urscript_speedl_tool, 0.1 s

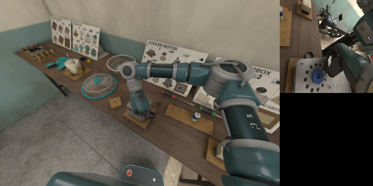R 12 442 244, -4 100 -2, 42 -1 -91, 0, tips 18 36 106, 19 56 107, 6 45 63, -10 43 56, -22 42 51. Base. Camera 559, 0 76 65, 100 0 0

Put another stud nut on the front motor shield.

speedl(in_tool([0.013, 0.003, -0.002, -0.03, 0.64, 0.03]), a=5)
rq_move(254)
set_thumb([0.000, 0.000, 0.000])
set_index([0.000, 0.000, 0.000])
set_middle([0.000, 0.000, 0.000])
set_ring([0.000, 0.000, 0.000])
set_little([0.000, 0.000, 0.000])
set_base([0.000, 0.000, 0.00])
